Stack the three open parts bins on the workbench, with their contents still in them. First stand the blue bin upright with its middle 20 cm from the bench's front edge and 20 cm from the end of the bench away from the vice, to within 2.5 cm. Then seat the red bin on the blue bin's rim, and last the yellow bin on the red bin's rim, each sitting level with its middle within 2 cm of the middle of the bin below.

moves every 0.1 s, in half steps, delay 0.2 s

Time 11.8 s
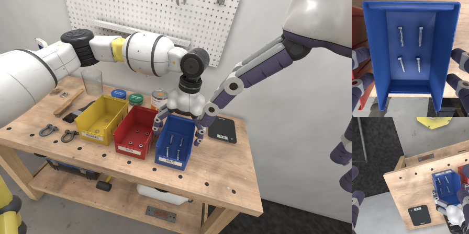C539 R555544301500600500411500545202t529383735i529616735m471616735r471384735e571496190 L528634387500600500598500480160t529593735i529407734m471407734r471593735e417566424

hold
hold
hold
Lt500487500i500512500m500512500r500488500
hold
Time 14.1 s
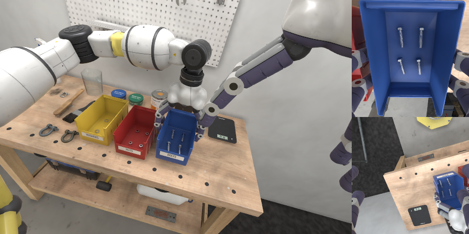C539 R555544301500600500411500545202t529383735i529616735m471616735r471384735e571496190 L528626387500600500598500480142t529585735i529417735m471417735r471585735e418561422

R502500500 L570498482
L584500480
L594500477
L602502474
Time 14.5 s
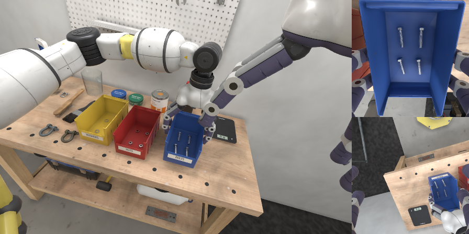C539 R555544301500600500411500545202t529383735i529616735m471616735r471384735e571496190 L541626384499600499598501480142t529585735i529417735m471417735r471585735e432561416

L604502474
L600508476
L596512479
L581520482
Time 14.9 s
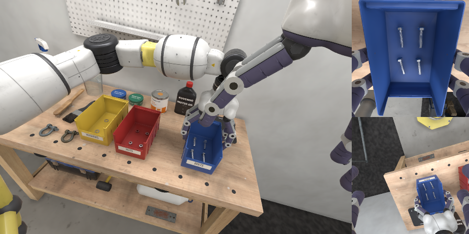C539 R555544301500600500411500545202t529383735i529616735m471616735r471384735e571496191 L563627378497600498598502480142t529585735i529417735m471417735r471585735e453562402

L565522484
L543522491
L526520495
L512518499
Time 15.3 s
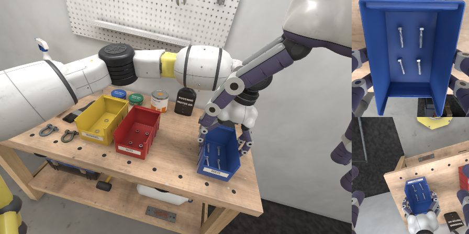C539 R555544301500600500411500545202t529383735i529616735m471616735r471384735e571496190 L579632375497600498598502480142t529585735i529417735m471417735r471585735e465565391

L504514500
L500506500
L500502500
hold
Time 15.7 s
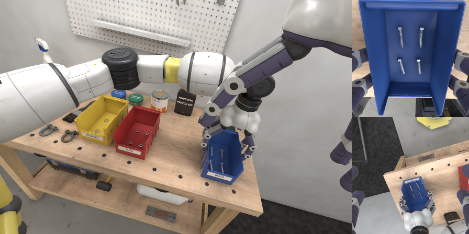C539 R555544301500600500411500545202t529383735i529616735m471616735r471384735e571496190 L581636374500600500598500480142t529585735i529417735m471417735r471585735e465566391

hold
L500504500t500481500i500531499m500531499r500467499
Lt500493501i500510501m500510501r500489501
Lt500501500i500499500m500499500r500501500
Lt500503500i500497500m500497500r500503500
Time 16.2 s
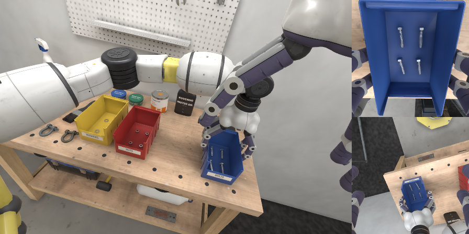C539 R555544301500600500411500545202t529383735i529616735m471616735r471384735e571496190 L581636374500600500598500480144t529586735i529416735m471416735r471586735e465566391

Lt500505500i500496500m500496500r500505500
L500504500t500508500i500491500m500491500r500509500
Li500493500m500493500r500506500
Lt500503500r500503500
hold
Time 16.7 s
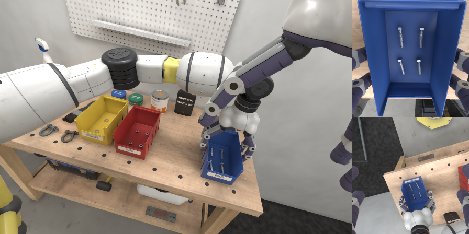C539 R555544301500600500411500545202t529383735i529616735m471616735r471384735e571496190 L581636374500600500598500480160t529594735i529408735m471408735r471594735e465566391

Lt500499500r500499500
L500498500
L500482500
L500462500
L498438500
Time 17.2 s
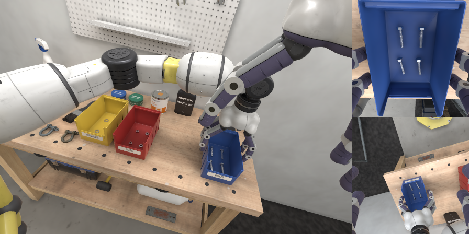C539 R555544301500600500411500545202t529383735i529616735m471616735r471384735e571496190 L581635374500600500598500480161t529593735i529407735m471407735r471593735e465566391

L490426501
L461434509
L427458517
L406482523e418484572
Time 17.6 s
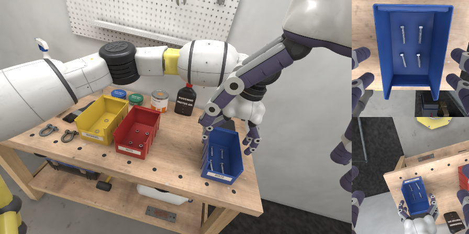C539 R555544301500600500411500545202t529383735i529616735m471616735r471384735e571496190 L578621375500600500598500480161t529593735i529407735m471407735r471593735e463559392

L400496526
L398502524
L398502522
L398502524
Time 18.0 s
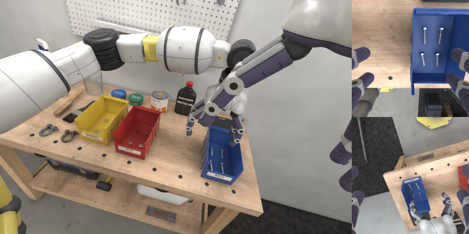C539 R555544301500600500411500545202t529383735i529616735m471616735r471384735e571496190 L557618380502600501598498480161t529593735i529407735m471407735r471593735e443556408

L398504524
L398504524
L396502524
L398502522
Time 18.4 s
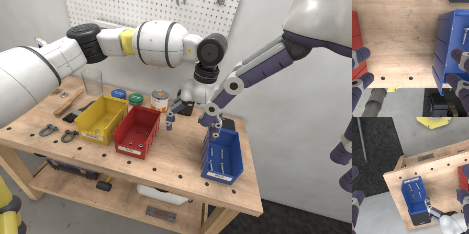C539 R555544301500600500411500545202t529383735i529616735m471616735r471384735e571496190 L534619385502600501598498480161t529593735i529407735m471407735r471593735e423558420

L394502523
L396504524e411506527
L396502524e408504523
L398502522e412508518
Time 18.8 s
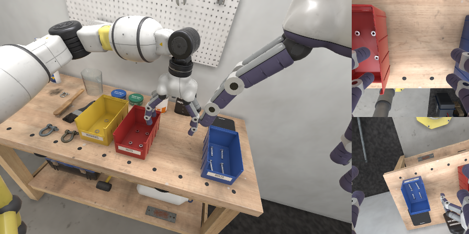C539 R555544301500600500411500545202t529383735i529616735m471616735r471384735e571497190 L512619390502600501598498480161t529593735i529407735m471407735r471593735e402560427

L400504522
L406504521
L420502520
L441502513
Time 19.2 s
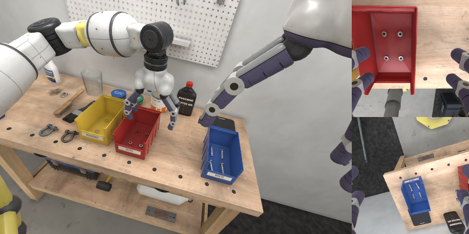C539 R555544301500600500411500545202t529383735i529616735m471616735r471384735e571497190 L493619394502600501598498480161t529593735i529407735m471407735r471593735e385562430

L461502509
L480504504
hold
hold
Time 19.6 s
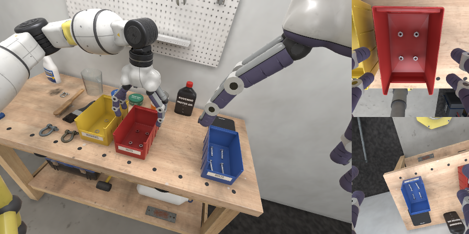C539 R555544301500600500411500545202t529383735i529616735m471616735r471384735e571496190 L482619396501600500598499480161t529593735i529407735m471407735r471593735e372564431

L500500500
L498502500
L498514500
L498528500
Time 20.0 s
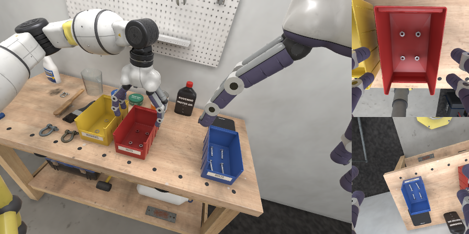C539 R555544301500600500411500545202t529383735i529616735m471616735r471384735e571496190 L481619396500600500598500480161t529593735i529407735m471407735r471593735e373564431

L498542500
L500550498e490516503
L500548498e490516503
L500542500e492514503
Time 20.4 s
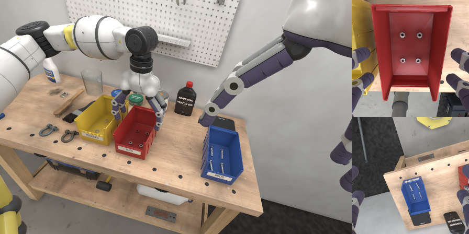C539 R555544301500600500411500545202t529383735i529616735m471616735r471384735e571496190 L481628396500600500598500480161t529593735i529407735m471407735r471593735e372568432

L500532500
L500522500
L498512500
hold
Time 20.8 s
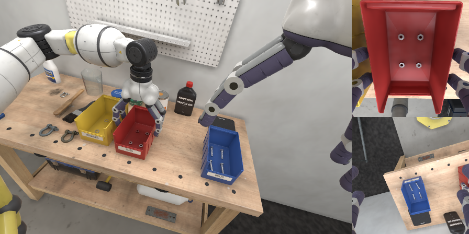C539 R555544301500600500411500545202t529383735i529616735m471616735r471384735e571496190 L481635396499600500598500480161t529593735i529407735m471407735r471593735e371570432

hold
hold
Lt500494500i500505500m500505500r500494500
Lt500488500i500511500m500511500r500488500
Li500511500m500511500r500488500
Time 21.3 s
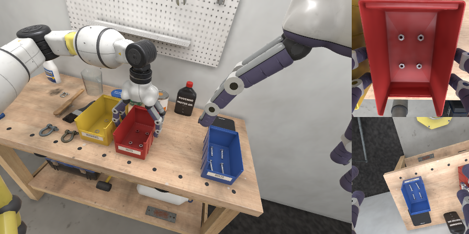C539 R555544301500600500411500545202t529383735i529616735m471616735r471384735e571496190 L481636396500600500598500480158t529592735i529408735m471408735r471592735e370570432

Lt500497500i500511500m500512500r500499500
Lt500501500i500507501m500507501r500493501
Lt500489501i500522501m500522501r500476501
Lt500476500i500535499m500535499r500459498
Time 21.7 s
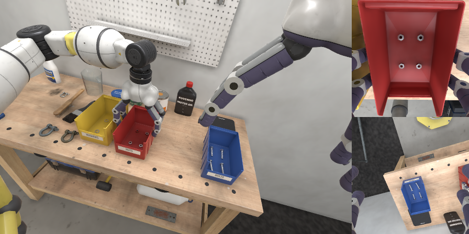C539 R555544301500600500411500545202t529383735i529616735m471616735r471384735e571496190 L481636396500600500598500480145t529586735i529416735m471416734r471587734e370571432

Lt500473500i500539498m500539498r500455498
L500498500i500539498m500539498
L500488500m500540498
L500478500i500540498
L502464500
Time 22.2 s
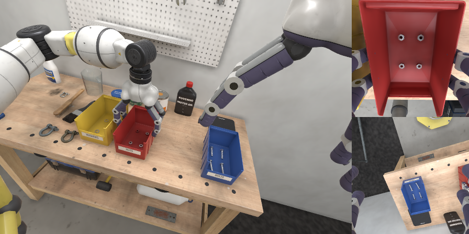C539 R555544301500600500411500545202t529383735i529616735m471616735r471384735e571496190 L481636396500600500598500480142t529585735i529417735m471417735r471585735e370570432

L500456500
L500460500
L500472500
L500486500
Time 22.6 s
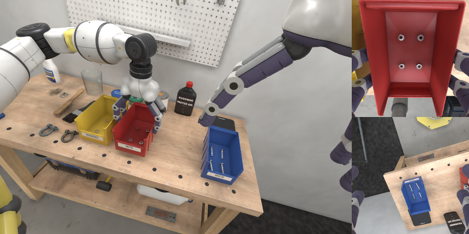C539 R555544301500600500411500545202t529383735i529616735m471616735r471384735e571496190 L481628396500600500598500480142t529585735i529417735m471417735r471585735e371568432

hold
hold
L516490496
L534480494
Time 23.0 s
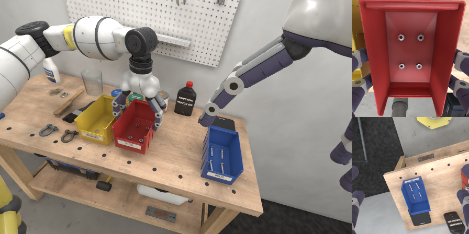C539 R555544301500600500411500545202t529383735i529616735m471616735r471384735e571496190 L481626396500600500598500480142t529585735i529417735m471417735r471585735e372567432

L553470490
L567464486e567470490
L581456482e581462484
L590450479
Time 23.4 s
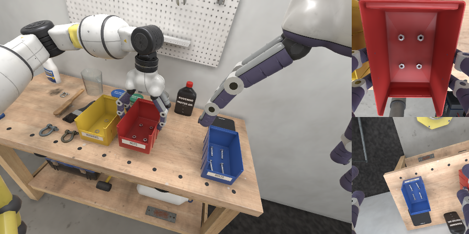C539 R555544301500600500411500545202t529383735i529616735m471616735r471384735e571496190 L490621395499600499598500480142t529585735i529417735m471417735r471585735e383563431

L596448479
L596450479502498498500
L596452479e587462466
L596456479504498496500e575440457
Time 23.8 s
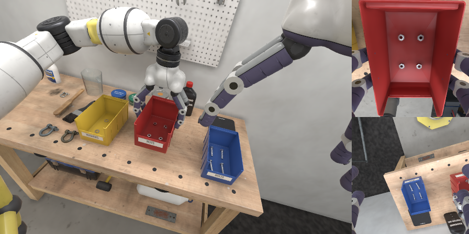C539 R555544301500600500411500545202t529383735i529616735m471616735r471384735e571496191 L507612391498600499598502480142t529585735i529417735m471417735r471585735e399557427

L600458478504498496500e575442453
R500500498 L602460478504496496500e581460450
L604468480e583478450
L602476480503498494500e582484448
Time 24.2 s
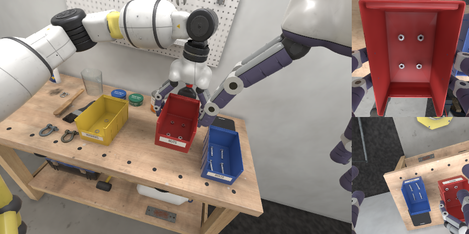C539 R555544301500600500411500545202t529383735i529616735m471616735r471384735e571496190 L531602386497600498598502482142t529585735i529417735m471417735r471585735e425545414

L602482478503498494500e582486444
L606488477e587490435
L606494479504498496500e585496432
L602500480e582500428
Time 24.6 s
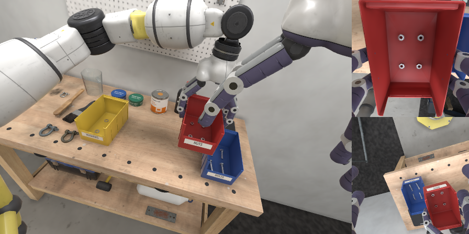C539 R555544301500600499411500545202t529383735i529616735m471616735r471384735e571496191 L551597381498600498599502484142t529585735i529417735m471417735r471585735e441543404

L592502481e572500429
L575504485
L555506489
L536506496
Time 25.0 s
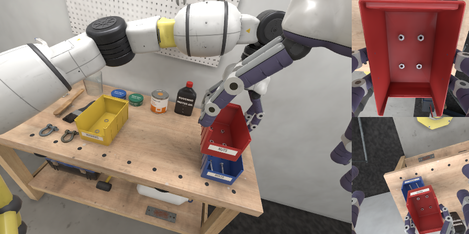C539 R555544301500600500411500545202t529383735i529616735m471616735r471384735e571496190 L575597376497600497599503485142t529585735i529417735m471417735r471585735e465544382

L516504500
hold
hold
hold
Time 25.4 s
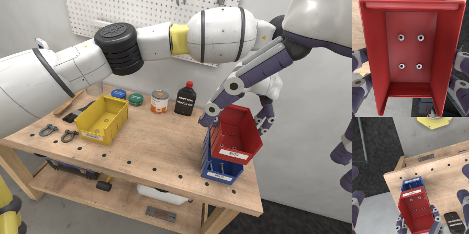C539 R555544301500600500411500545202t529383735i529616735m471616735r471384735e571496190 L581598375498600499599501485142t529585735i529417735m471417735r471585735e468544379

L500508502
L500520504
L500524504
L500520502
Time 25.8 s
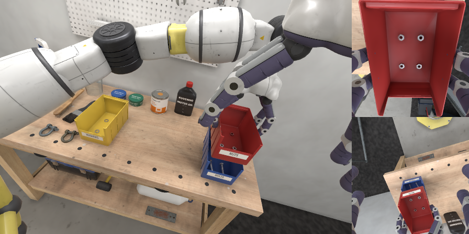C539 R555544301500600500411500545202t529383735i529616735m471616735r471384735e571496190 L581600375500600500599500485142t529585735i529417735m471417735r471585735e467545380

L500514500
L500510500
hold
L500502500
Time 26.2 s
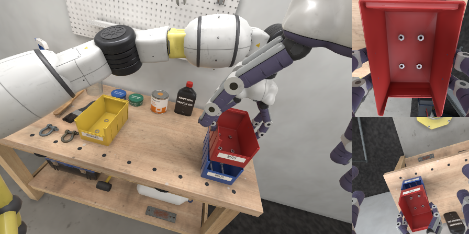C539 R555544301500600500411500545202t529383735i529616735m471616735r471384735e571496190 L581604376500600499599500485142t529585735i529417735m471417735r471585735e467547382

L500502500
hold
L500504500t500481500i500530499m500530499r500467499
Lt500494501i500510501m500510501r500489501
Lt500501500i500499500m500499500r500501500
Lt500503500i500497500m500497500r500503500
Lt500505500i500495500m500495500r500505500
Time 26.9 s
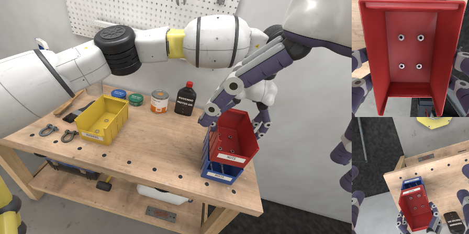C539 R555544301500600500411500545202t529383735i529616735m471616735r471384735e571496190 L581605376500600500599500485144t529586735i529416735m471416735r471585735e467547382

Lt500509500i500490500m500490500r500509500
Lt500507500i500492500m500492500r500507500
Lt500503500r500503500
Lm500499500
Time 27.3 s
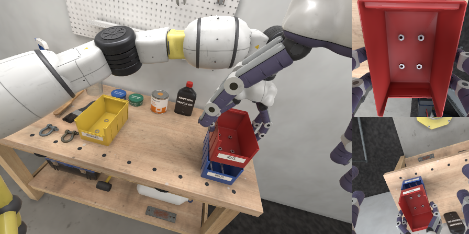C539 R555544301500600500411500545202t529383735i529616735m471616735r471384735e571496190 L581605376500600499599500485162t529595735i529407735m471407735r471594735e467548382

hold
L500498500
L500482500
L500462500
L496436500
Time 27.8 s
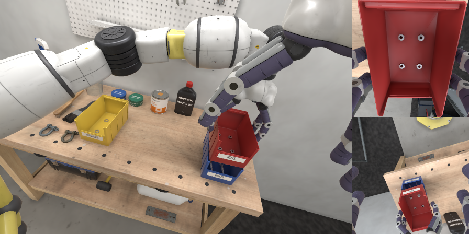C539 R555544301500600500411500545202t529383735i529616735m471616735r471384735e571496190 L581605376500600499599500485163t529595735i529406735m471406735r471594735e467547382

L486422502
L455434511
L422462519
L401484528502500500500e408480587
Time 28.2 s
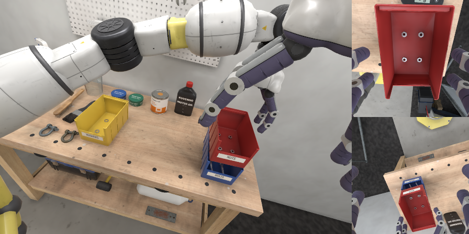C539 R555544301500600500411500545202t529383735i529616735m471616735r471384735e571496190 L577589376500600500599500485163t529595735i529406735m471406735r471594735e465540380

L395494529e396468579
L394500525498500502500e399472568
L392502525498500504500e403488566
L392506527498502504500e407500561
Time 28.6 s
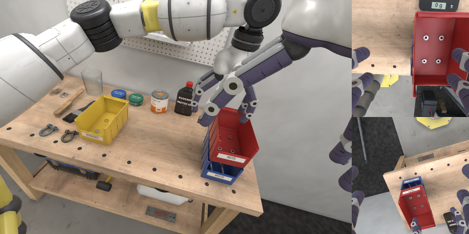C539 R555544301500600500411500545202t529383735i529616735m471616735r471384735e571497190 L555587382502600503599499485163t529595735i529406735m471406735r471594735e442534398

L392510527498502504500
L392514525500500504500
L394516525500500504500
L396518524500502504500
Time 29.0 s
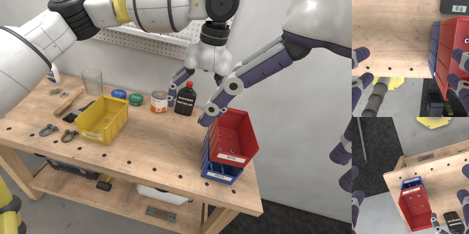C539 R555544301500600500411500545202t529383735i529616735m471616735r471384735e571496190 L535588387503600505599498484163t529595735i529406735m471406735r471594735e425533409

L396524526501502506500
L394528525503500506500e409516531
L398530524502500504500e411518527
L400532522502502504500e410524525
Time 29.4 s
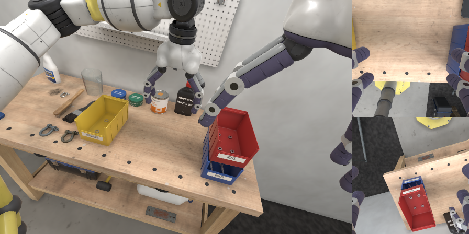C539 R555544301500600500411500545202t529383735i529616735m471616735r471384735e571496190 L512593392503600508598498483163t529595735i529406735m471406735r471594735e403537419

L400534524e410528523
L398536524500500504500e410530519
L400536524502500504500
L398538522502502504500
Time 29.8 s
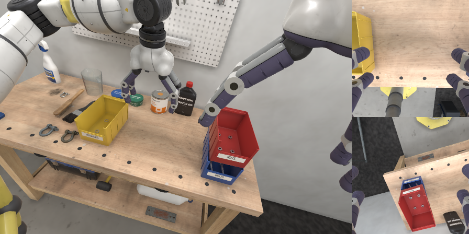C539 R555544301500600500411500545202t529383735i529616735m471616735r471384735e571496190 L488600398504599512598498482163t529595735i529406735m471406735r471594735e376543425

L400536522502502504500
L400536524502500504500
L400536522e407538495
L398536524503500506500
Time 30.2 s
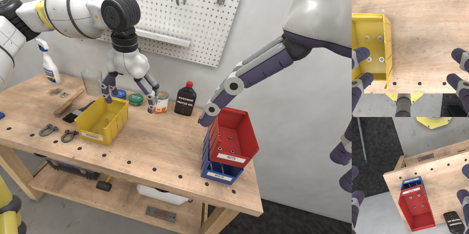C539 R555544301500600500411500545202t529383735i529616735m471616735r471384735e571496190 L469607403505599515598498480163t529595735i529406735m471406735r471594735e359551427

L402534524502500504500
L410532521
L419528518
L439522513
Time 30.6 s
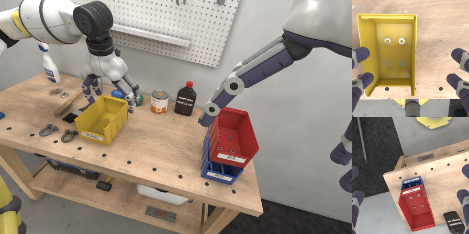C539 R555544301500600500411500545202t529383735i529616735m471616735r471384735e571496190 L447614408505598517598498480163t529595735i529406735m471406735r471594735e336561425

L461514509
L482508504
hold
hold
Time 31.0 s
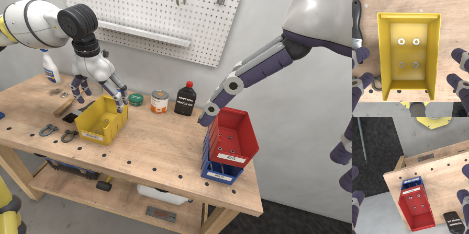C539 R555544301500600500411500545202t529383735i529616735m471616735r471384735e571496190 L436618410505599516598498480163t529595735i529406735m471406735r471594735e322570421

hold
L500516500
L500534502
L500552502
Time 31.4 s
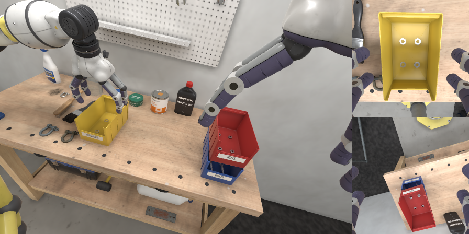C539 R555544301500600500411500545202t529383735i529616735m471616735r471384735e571496190 L436618410504599516598500480163t529595735i529406735m471406735r471594735e322569421

L500560500
L498558498e487516495
L498552498e487508493
L500540500e487510495
